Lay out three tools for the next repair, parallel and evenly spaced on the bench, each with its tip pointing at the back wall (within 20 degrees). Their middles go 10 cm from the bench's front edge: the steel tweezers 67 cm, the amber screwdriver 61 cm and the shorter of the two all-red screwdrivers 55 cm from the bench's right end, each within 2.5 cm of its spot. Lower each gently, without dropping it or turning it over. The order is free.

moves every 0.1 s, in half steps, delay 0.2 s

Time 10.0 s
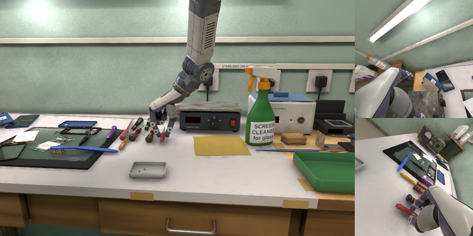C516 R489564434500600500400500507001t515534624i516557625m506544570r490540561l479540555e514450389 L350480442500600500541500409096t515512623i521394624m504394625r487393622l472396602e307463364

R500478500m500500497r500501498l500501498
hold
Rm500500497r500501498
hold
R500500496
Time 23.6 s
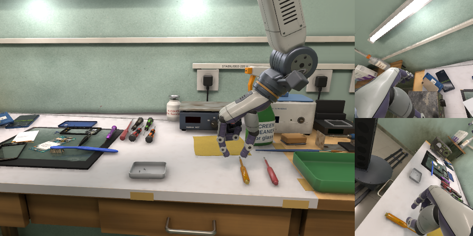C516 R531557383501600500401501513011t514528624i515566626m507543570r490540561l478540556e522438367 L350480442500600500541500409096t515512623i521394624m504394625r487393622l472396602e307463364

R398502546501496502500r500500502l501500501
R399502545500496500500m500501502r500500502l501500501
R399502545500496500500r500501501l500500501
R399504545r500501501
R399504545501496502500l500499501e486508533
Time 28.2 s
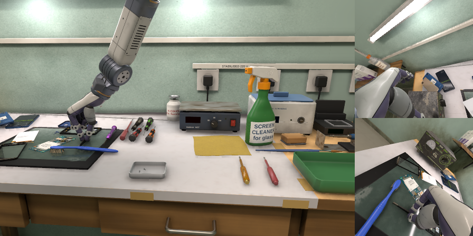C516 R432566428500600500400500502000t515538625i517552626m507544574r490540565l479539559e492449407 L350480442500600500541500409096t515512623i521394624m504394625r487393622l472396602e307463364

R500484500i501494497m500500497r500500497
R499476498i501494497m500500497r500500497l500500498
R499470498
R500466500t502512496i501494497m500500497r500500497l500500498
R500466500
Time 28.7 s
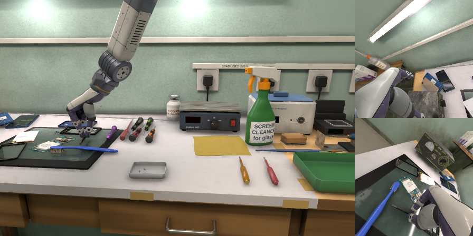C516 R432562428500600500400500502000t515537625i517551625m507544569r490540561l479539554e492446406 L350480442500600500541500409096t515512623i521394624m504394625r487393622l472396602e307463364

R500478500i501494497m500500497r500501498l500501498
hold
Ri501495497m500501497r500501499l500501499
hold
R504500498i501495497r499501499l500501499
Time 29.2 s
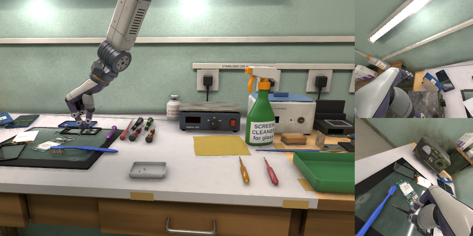C516 R432556428500600500400500502000t515537625i517551625m507544564r490541558l478540552e492440404 L350480442500600500541500409096t515512623i521394624m504394625r487393622l472396602e307463364

R522500490500502500500
R544500481
R565498469500504500500i501495497r500502499
R582498463500504500500
R593498457500504500500
R597498452500506500500
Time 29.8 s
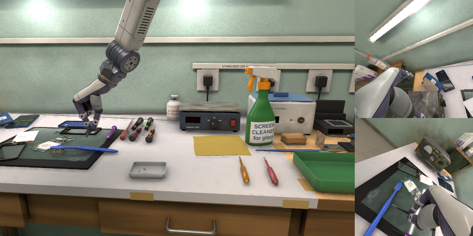C516 R440556424500600500400500504000t515537625i517551625m507545563r490542556l478541551e498440399 L350480443500600500541500409096t515512623i521394624m504394625r487393622l472396602e307463364

R600498453500506500500t503513495i501495497
R601498451498504501500
R602498452499504498500
R602496454499506498500
R602496454499506498500
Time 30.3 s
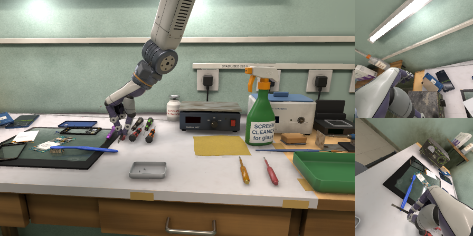C516 R466556412499600501400499508000t516538624i517551625m507545563r490543556l478541551e514437381 L350480442500600500541500409096t515512623i521394624m504394625r487393622l472396602e307463364

R604498453499506498500
R604498453499504498500
R602498454499504498500
R598498454499504498500
R590500456
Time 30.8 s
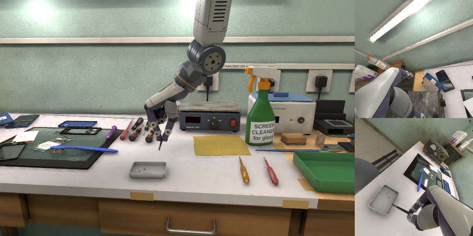C516 R493555399499600501401499513000t516538624i517551625m507545563r490543556l478541551e519432368 L350480442500600500541500409096t515512623i521394624m504394625r487393622l472396602e307463364

R584508462e508512498
R569520468
R553532476
R535538486
R520534491
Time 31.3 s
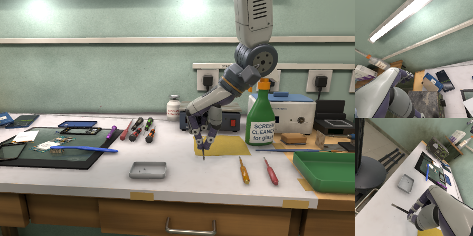C516 R517557388500600501401500515000t516538624i517551625m507545563r490543556l478541551e521434365 L350480442500600500541500409096t515512623i521394624m504394625r487393622l472396602e307463364

R511530494
R505524497
R502520499
R500514500
R500510500t502510497i500497499
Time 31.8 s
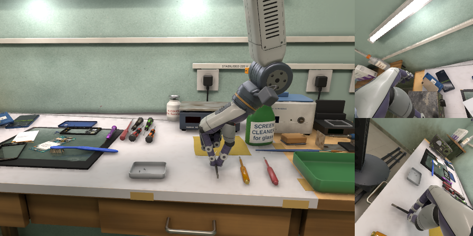C516 R522565385500600500401500515000t516538624i517551625m507545563r490543556l478541551e525442366 L350480442500600500541500409096t515512623i521394624m504394625r487393622l472396602e307463364

Rt501503499i500499500
R500500500t500499500i500501500
Rt500496500i500502501
Rt500495500i499504501
Rt500486500i497519501m500499505r500498503l500500503
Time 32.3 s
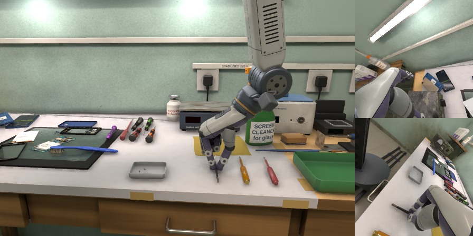C516 R522567385500600500401500515000t516537624i516552626m507545563r490543556l478541551e525444367 L350480442500600500541500409096t515512623i521394624m504394625r487393622l472396602e307463364

Rt500486499i498520498m500498507r500497504l500499503
Rt500492499i498523497m500499508r500500505l501498506
Rt500502500i499513497r500499503l500499503
R500498500t500506501i500498501m499501504r500500502l500500503
R499486498i501491502r500500502l500500502
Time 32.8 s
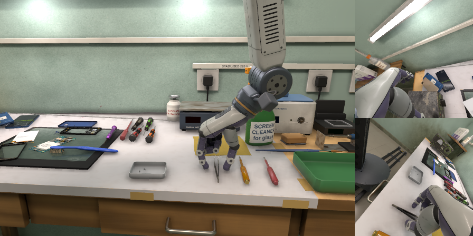C516 R522567385500600500401500515021t515521624i515571624m507543570r490541560l478540555e525444367 L350480442500600500541500409096t515512623i521394624m504394625r487393622l472396602e307463364

R499472498r500500502
R500458500m500500501r500500502
R500448500t500493500i500505500r500500502l501500501
R499434494t500481500i500518500r500500502
R501422488t500471500i500529500
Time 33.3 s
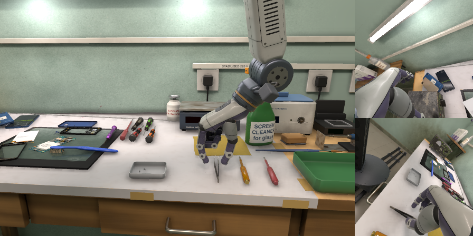C516 R522562385500600500401500515014t515527625i515568626m506543574r490541564l478540558e524439366 L350480442500600500541500409096t515512623i521394624m504394625r487393622l472396602e307463364

R499418480t500470498i500530498l500499501
R497420472t500479498
R497430470t500489498i500509498
R499442473
R498452476
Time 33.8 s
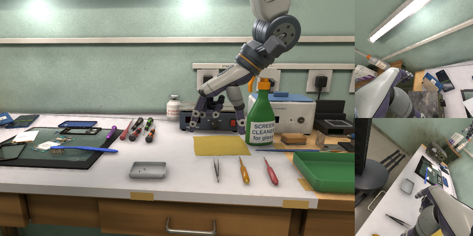C516 R522542381501600500401500515067t515492624i515603624m506543574r490541566l479539560e516422360 L350480442500600500541500409096t515512623i521394624m504394625r487393622l472396602e307463364

R499460480
R499478489
hold
hold
hold
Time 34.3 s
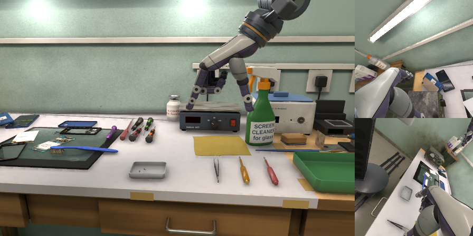C516 R521530375500600501401500515071t515488623i515605624m506543574r490541566l478539560e510413356 L350480442500600500541500409096t515512623i521394624m504394625r487393622l472396602e307463364

hold
hold
hold
hold
hold
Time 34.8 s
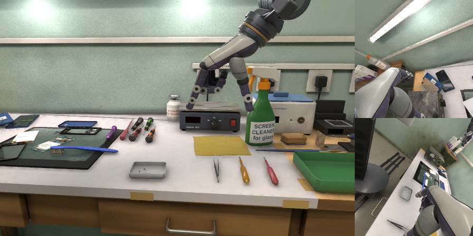C516 R521530375500600500401500515071t515488623i515605624m506543574r490541566l478539560e510413356 L350480442500600500541500409096t515512623i521394624m504394625r487393622l472396602e307463364

hold
hold
hold
hold
hold
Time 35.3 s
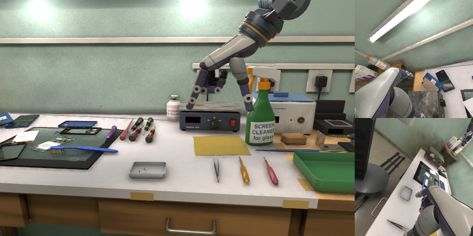C516 R522530375500600500401500515071t515488623i515605624m506543574r490541566l478539560e510413356 L350480442500600500541500409096t515512623i521394624m504394625r487393622l472396602e307463364

done
